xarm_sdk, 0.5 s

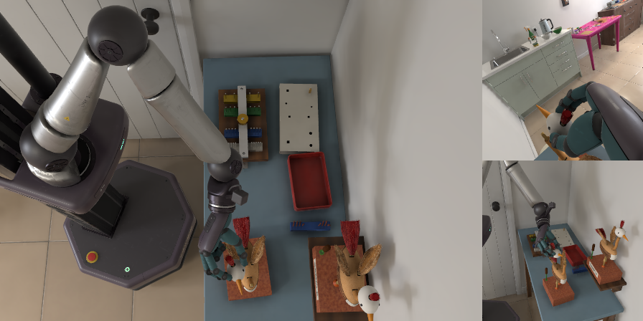R 522 -113 1118, 68 -46 -58, -56 -83 1, 31, tips 15 23 124, 23 67 125, 6 69 125, -10 43 56, -22 42 51. Base. Camera 569 -197 2178, -10 29 -95, 95 32 0
arm.set_servo_cartesian([521.7, -113.4, 1118.0, 179.5, -54.9, -33.5])
arm.set_gripper_position(270)
arm.move_thumb(14.8, 22.5, 124.3)
arm.move_index(23.3, 67.1, 124.8)
arm.move_middle(6.0, 69.0, 125.0)
arm.move_ring(-10.3, 43.0, 55.6)
arm.move_little(-22.1, 42.0, 51.1)
base.move(0.0, 0.0, 0.0)

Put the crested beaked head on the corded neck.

arm.set_servo_cartesian([554.8, -127.7, 1125.2, 179.7, -34.7, -38.8])
arm.set_gripper_position(140)
arm.move_thumb(16.0, 38.6, 120.9)
arm.move_index(22.7, 61.4, 123.5)
arm.move_middle(5.8, 59.4, 121.9)
arm.move_ring(-10.4, 43.2, 55.3)
arm.move_little(-21.7, 42.1, 51.2)
